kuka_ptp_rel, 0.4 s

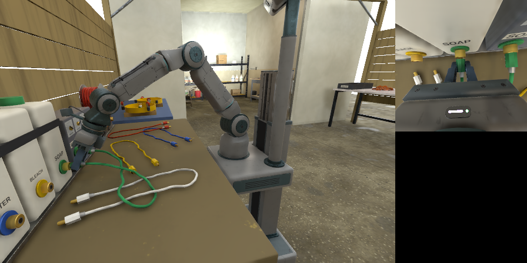R joints -12 31 12 88 -22 33 36, 688 210 79, 50 8 -86, 1 -100 -9, 21. Torso joints 410. Base. Camera 412 800 350, -19 -93 -32, -98 21 -3

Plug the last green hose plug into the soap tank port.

PTP_REL {A1 0.62, A2 0.53, A3 0.58, A4 -1.05, A5 0.60, A6 1.04, A7 -0.82}
GRIP(1.1)
